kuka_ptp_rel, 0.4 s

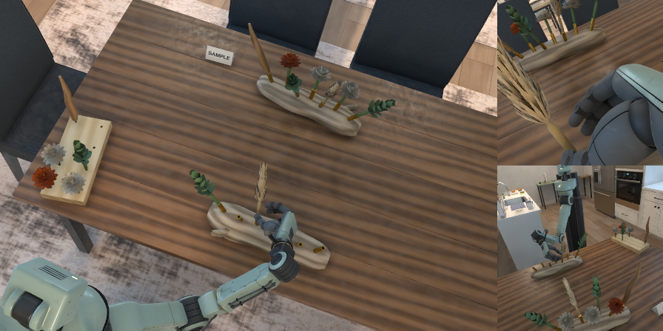R joints 18 34 96 51 -97 26, 706 31 140, -8 80 -60, 99 1 -12, 30, tips 20 31 148, 31 81 150, 8 81 150, -13 48 79. Torso joints 439. Camera 146 -364 1746, 35 31 -89, 78 -62 9

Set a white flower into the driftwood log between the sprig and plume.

PTP_REL {A1 4.21, A2 1.18, A3 0.29, A4 2.66, A5 -3.28, A6 -0.79}
GRIP(30.1)
